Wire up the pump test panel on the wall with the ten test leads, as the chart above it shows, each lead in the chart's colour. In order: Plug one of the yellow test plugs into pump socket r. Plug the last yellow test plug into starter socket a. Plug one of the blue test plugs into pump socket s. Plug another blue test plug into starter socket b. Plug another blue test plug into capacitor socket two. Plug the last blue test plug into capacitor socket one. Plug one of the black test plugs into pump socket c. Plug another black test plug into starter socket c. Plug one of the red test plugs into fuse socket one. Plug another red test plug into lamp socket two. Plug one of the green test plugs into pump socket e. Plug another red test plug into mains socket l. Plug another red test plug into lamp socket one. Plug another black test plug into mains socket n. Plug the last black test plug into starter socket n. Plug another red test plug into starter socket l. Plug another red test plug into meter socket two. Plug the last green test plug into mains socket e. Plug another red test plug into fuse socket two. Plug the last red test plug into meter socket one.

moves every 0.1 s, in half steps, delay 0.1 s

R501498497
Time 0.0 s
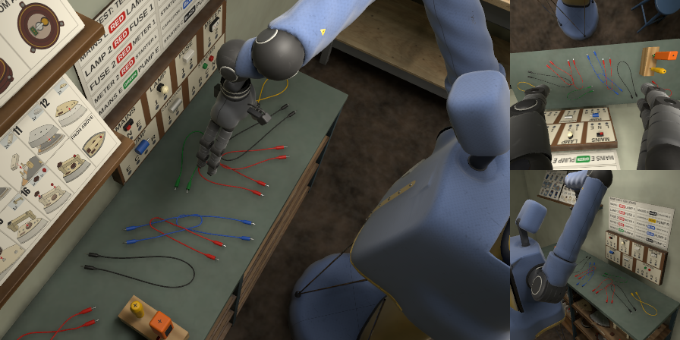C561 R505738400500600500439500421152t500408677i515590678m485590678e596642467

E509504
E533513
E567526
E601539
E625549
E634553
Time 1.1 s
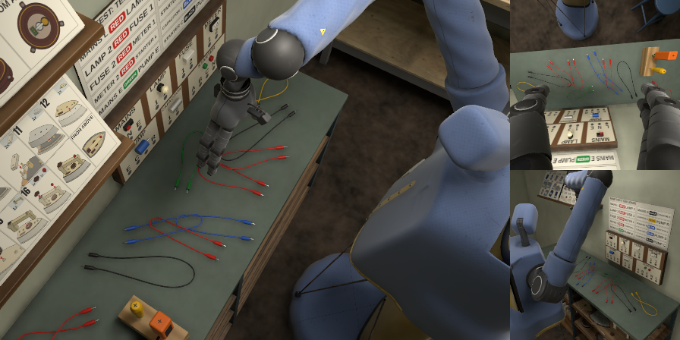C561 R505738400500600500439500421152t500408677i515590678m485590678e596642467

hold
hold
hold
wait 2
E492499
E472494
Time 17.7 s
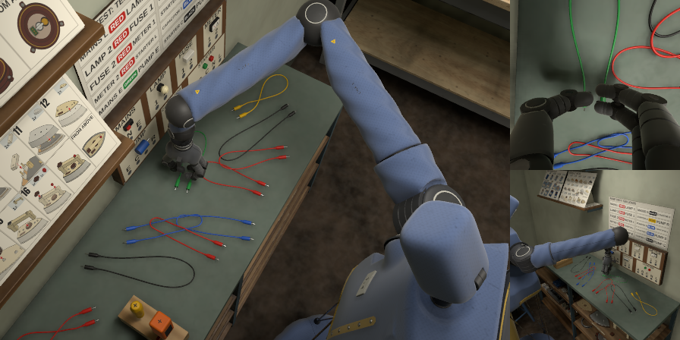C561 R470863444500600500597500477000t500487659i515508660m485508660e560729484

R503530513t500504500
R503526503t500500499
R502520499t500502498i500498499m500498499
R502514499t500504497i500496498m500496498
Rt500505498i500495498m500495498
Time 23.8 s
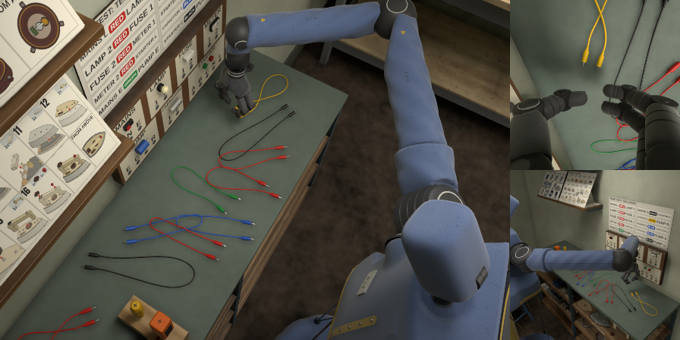C561 R507847505499600499566500424022t500477659i515521660m485521660e613736500

R503526534502528499500e487512501
R504534520502518499500e490514501
R504528507
R502518499
R502506496
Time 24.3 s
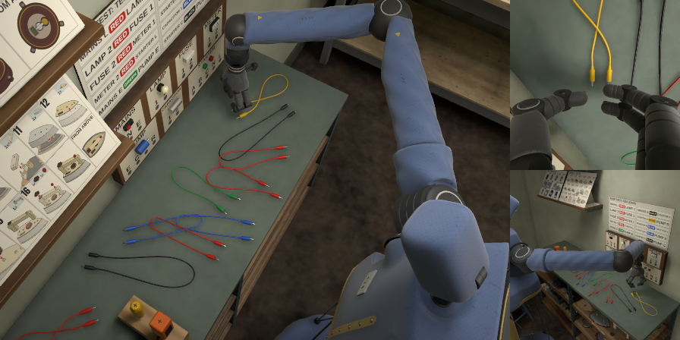C561 R508855512500600499550499414022t500477659i515521660m485521660e611738500

hold
hold
hold
R507508505
R516520512500498500500
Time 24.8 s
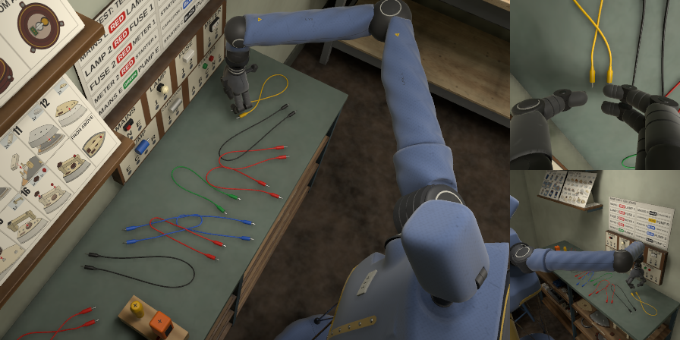C561 R508856512500600500551500414022t500477659i515521660m485521660e612738500

R522526516501496502500
R520526517501496502500
R519526515
R516528515500498500500
R508526512
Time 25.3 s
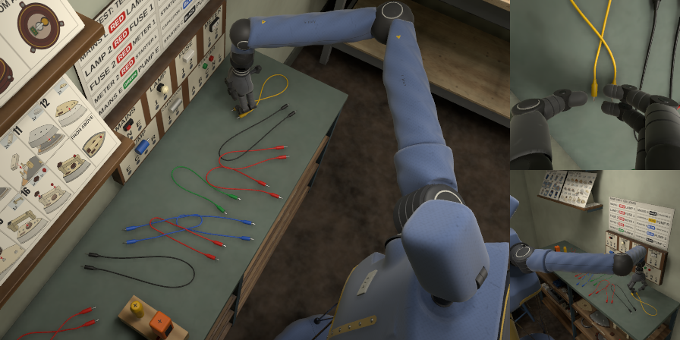C561 R513864517500600500553500415022t500477659i515521660m485521660e614742500

R498522510501498502500
R494514511
R492508512
R492506512
R494506508
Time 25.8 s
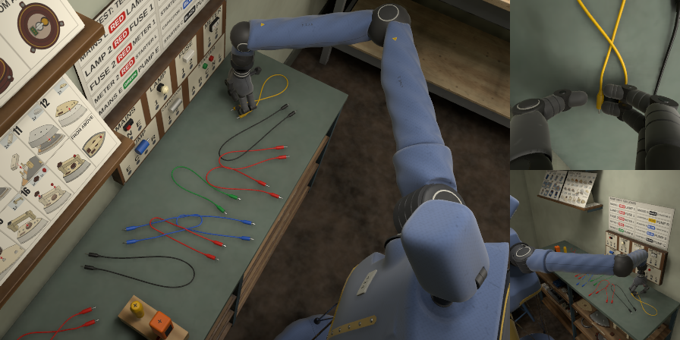C561 R512869521500600500554500416022t500477659i515521660m485521660e612744500

R497504505
R498502501
R499500498
hold
hold
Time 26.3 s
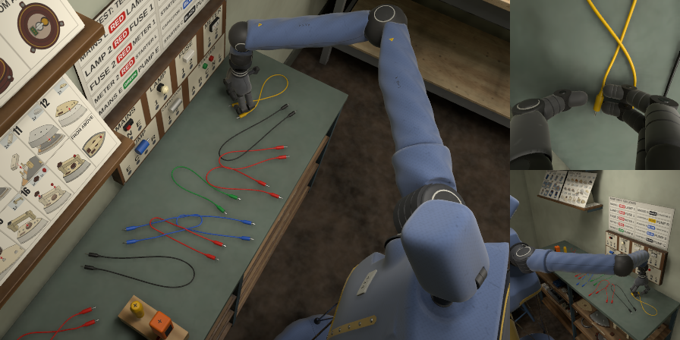C561 R511871522500600500554500416022t500477659i515521660m485521660e610744500

hold
R503500497
R504504499
hold
hold
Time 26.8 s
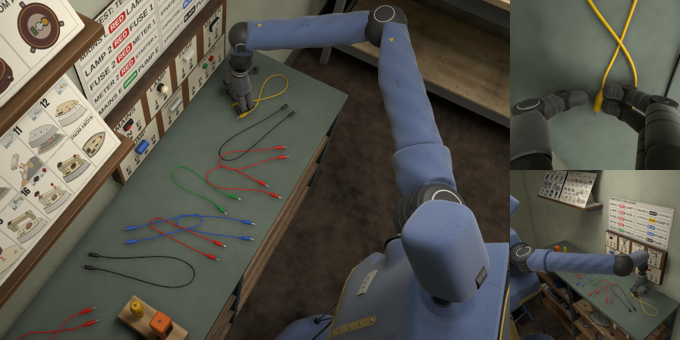C561 R511871522499600500554501416022t500477659i515521659m485521660e610744500

Ri500501501
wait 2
Rt500505500i500496500m500496500
hold
Rm500496500
Rt500503501i500496501m500496501
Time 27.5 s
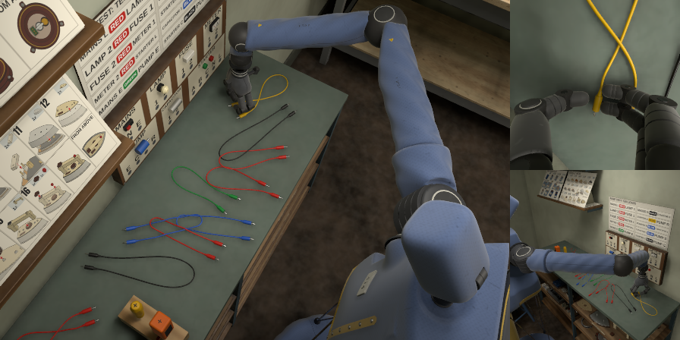C561 R511871522500600500554500416015t500481658i515518659m485518659e610744500

Ri500496501m500496501
Rt500503501i500496501m500496501
Rt500503500i500496500m500495500
Rt500504500i500496500m500495500
Rt500499500i500496500m500499500
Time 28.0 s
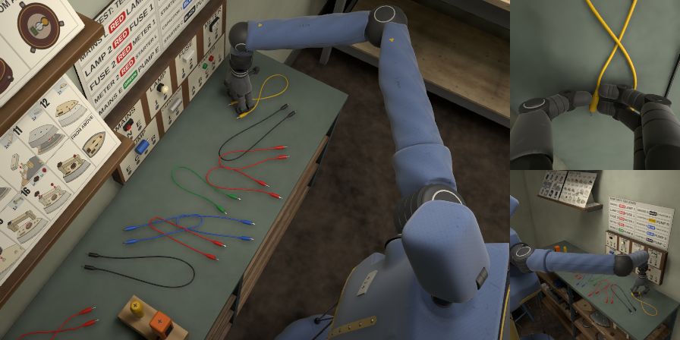C561 R511871522499600500554501416006t500484659i515513660m485513660e611744500

Rt500501499i500499500m500499499
Rt500503498i500498499m500497499
hold
R502498499e492498499
R502490499e494496500
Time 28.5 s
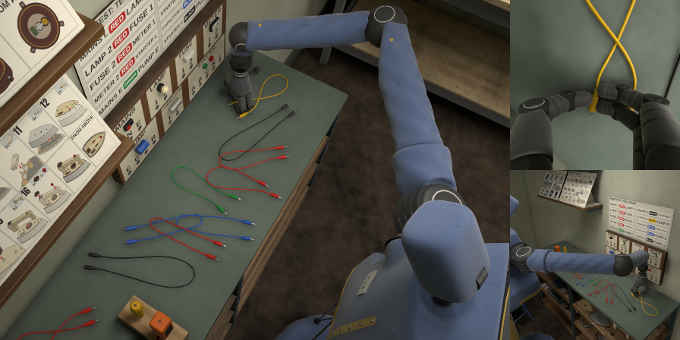C561 R511871522500600500554500416005t500485658i515512659m485512660e610744500

R500482497e497496500
R502476496e500498500
R502470496e499490498
R502464496e499490498
R500468497
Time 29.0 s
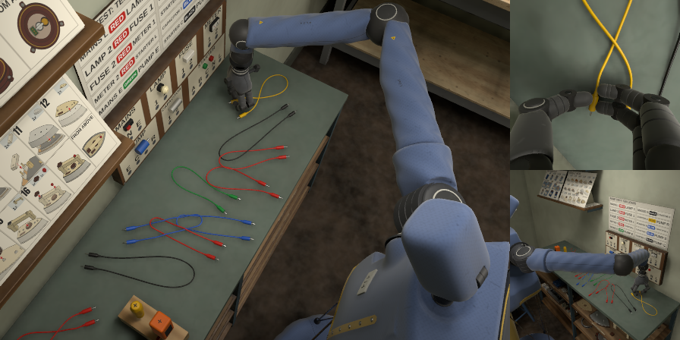C561 R511867522499600500554501416005t500485658i515512660m485512660e612741500

hold
hold
hold
hold
hold
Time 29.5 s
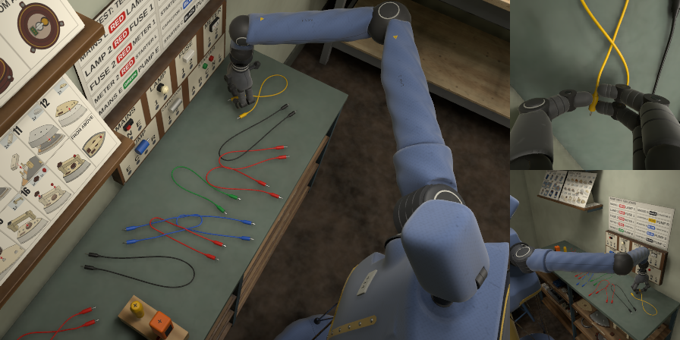C561 R511864522499600500554500416005t500485658i515512660m485512660e612741500

hold
hold
hold
hold
hold
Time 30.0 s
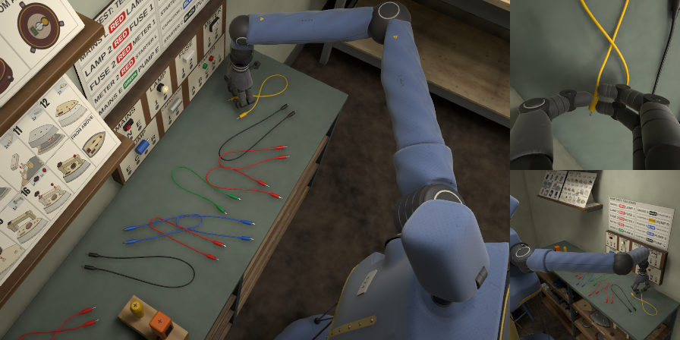C561 R511864522499600500554500416005t500485658i515512660m485512660e612741500

hold
R502478496
R502460493500502500500
R500446484501504502500
R499444474501504502500
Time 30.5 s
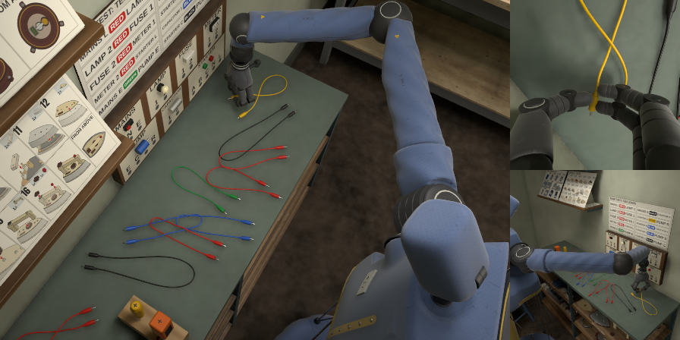C561 R511859522499600500553501415005t500485658i515512660m485512660e614739500

R500442460503508503500
R499444448503512503500
R499450432504514505500e517486498
R497460415504518505500
R497472399505520506500
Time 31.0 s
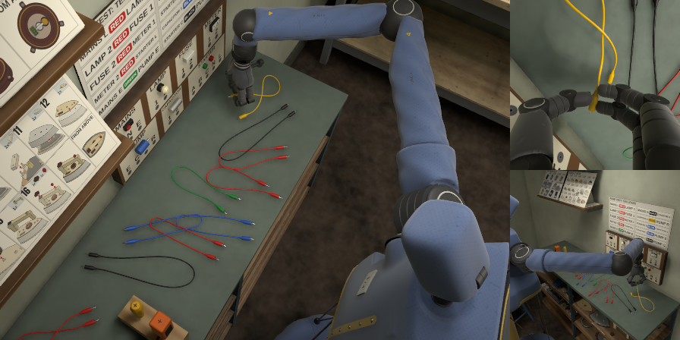C561 R510846509495600504544506411005t500485658i515512660m485512660e620736500

R495484388507524508500
R494492381507526508500e490498501
R493496373505526509500e479496500
R493498371504526510500e469492498
R495500369502526511500e463494497
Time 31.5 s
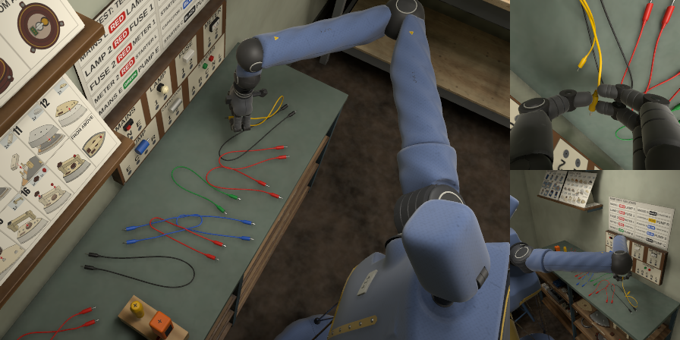C561 R509843479489599513522515404005t500485658i515512660m485512660e617735500

R493498371502526511500e452488497
R487496373501526513500e434484491
R465494390503528513500
R440490409506530510500
R413486443508530506500
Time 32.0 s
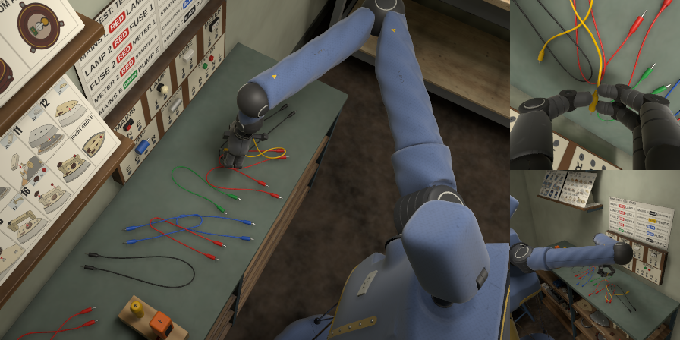C561 R503843448482596521495520402005t500485658i515512660m485512660e592729495

R397484476508528503500e368470455
R394482497508524503500e383444445
R399482503508520503500e395418435
R410486509507516505500e415440442
R418492516505514506500e437480462
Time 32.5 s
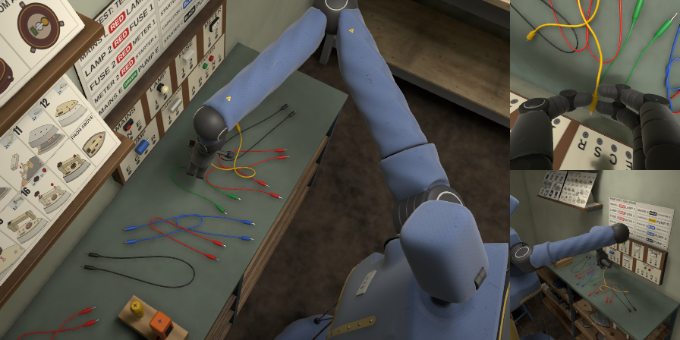C561 R477839444485594532473527408005t500485658i515512660m485512660e561713480

R435508522502510506500e460510482
R446520529
R457522530503502503500
R466520525
R473516521
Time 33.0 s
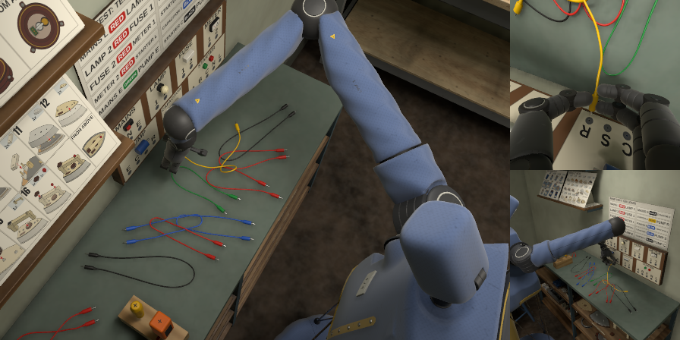C561 R460843451485592535466528410005t500485658i515512660m485512660e552716476

R479514516
R486510512
R491506508
R496500501
R499498498
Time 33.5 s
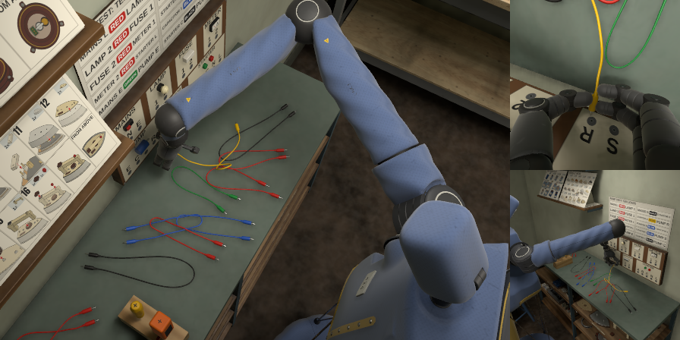C561 R456847455485592535466528410005t500485658i515512660m485512660e551719476

hold
hold
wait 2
R496494493
R492492491
R489494494
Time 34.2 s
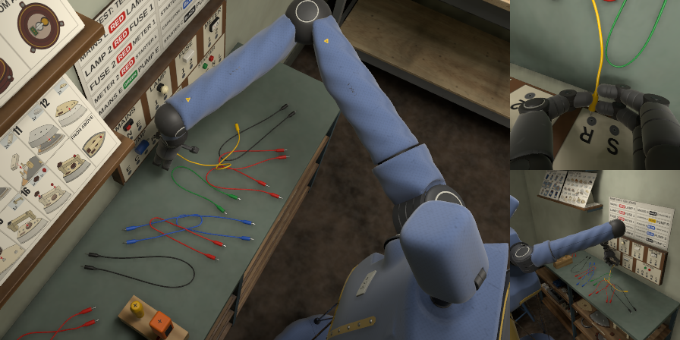C561 R455847454484592535466528410005t500485658i515512660m485512660e550719476

R489496502e493500495
R490498504
R493498504
R494498502
R496498501
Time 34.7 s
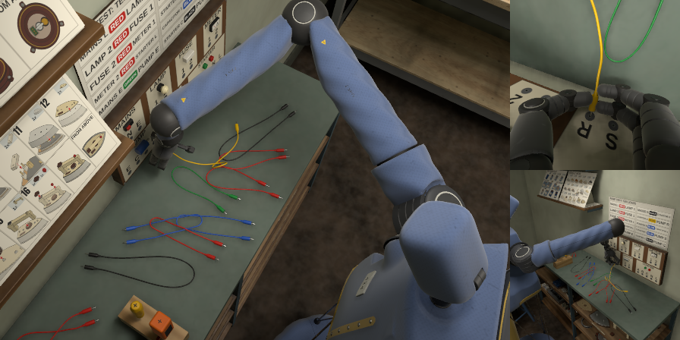C561 R452847455484592535466528410005t500485658i515512660m485512660e548719474

hold
hold
R502496499
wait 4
R499496498
R497498500
hold
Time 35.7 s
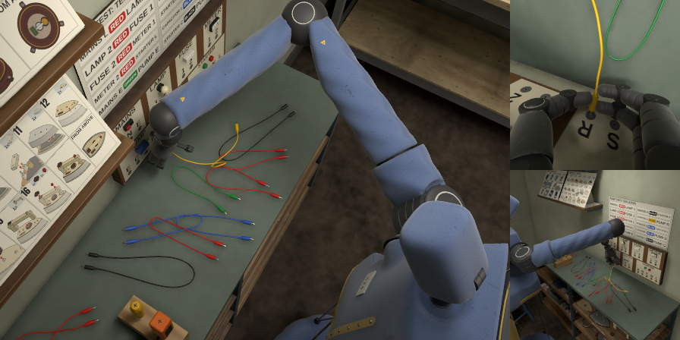C561 R451847456484592535466528410004t500485658i515512660m485512660e548719474

Rt500503499i500498499
Ri500497499m500497499
Rt500504498m500496498
Ri500496499
hold
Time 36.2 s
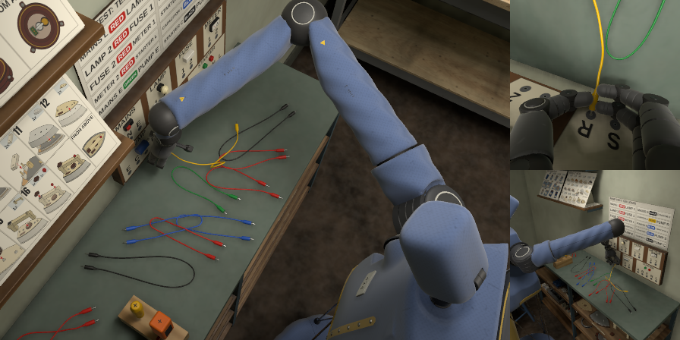C561 R451847456484592535466528410003t500486658i515511660m485511660e548719474

Rt500506497i500496498m500495498
R502494496499500498500
R502494496498502494500t500507496i500495497m500494497
R500494497498502494500
R500494497496502493500
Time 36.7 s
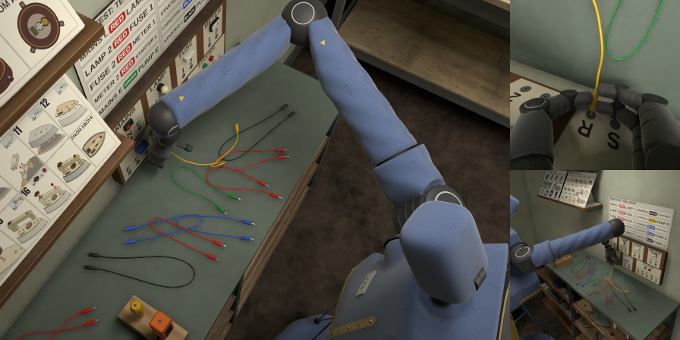C561 R451847456487593534466528410003t500486658i515511660m485511660e547719474

R500494497498502491500t500508496i500494497m500493497
R502494496499502493500
R500496494499502496500t500509495i500493496m500492496
hold
Rt500511494i500492496m500491496
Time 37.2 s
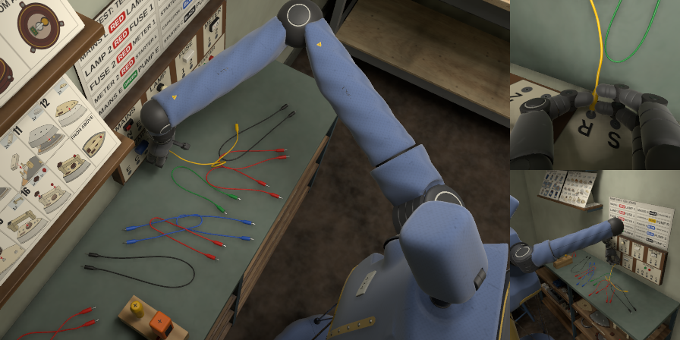C561 R451846456492594532465528410002t500486659i515511660m485511660e545719472

hold
hold
R499494498501500502500t500509495i500493496m500492496
R497490497502502506500t500508496i500494497m500493497
R499488496502504511500i500495497m500494497
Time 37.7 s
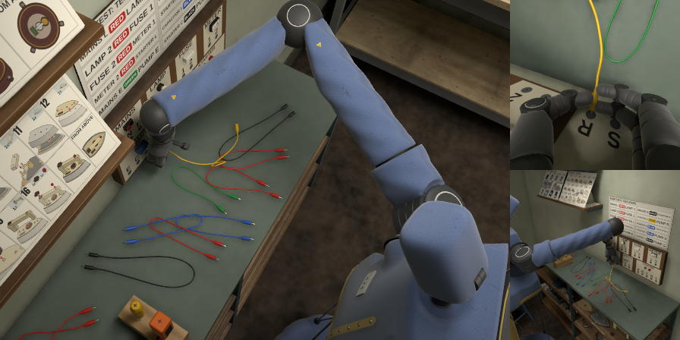C561 R451846456492594533465528411002t500486659i515510660m485511660e546719473

R498486494502506517500t500507496
R498484494502506517500i500495498m500494497
R498484494503506516500i500496498
R496486495502506511500t500507496
R495486497501504507500
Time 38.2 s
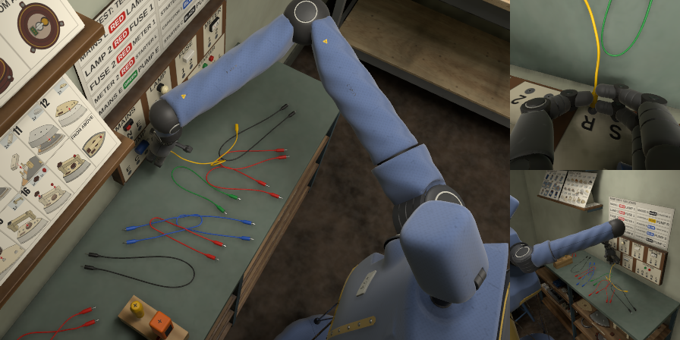C561 R451844455482592535457525413003t500486660i515510659m485512662e550719476

R495486497501500504500
R495488497
R496492495t500506496m500494496
hold
hold
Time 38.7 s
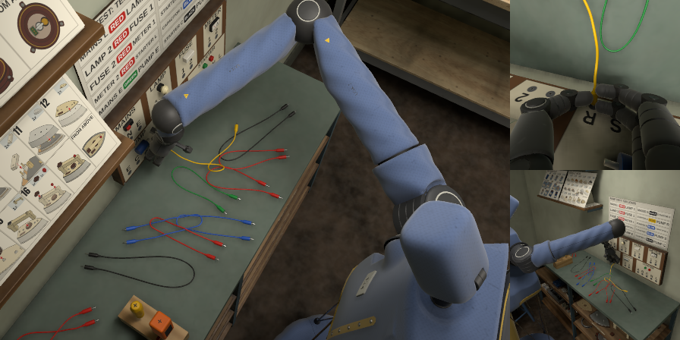C561 R450843455480591536455524414003t500485660i515510660m485511662e551719476

hold
R497494497
Rt500511494i500493497m500491495
R495496497t500517489i500488494m500486491e495498497
R493494495501500502500t500521486i500485492m500483489
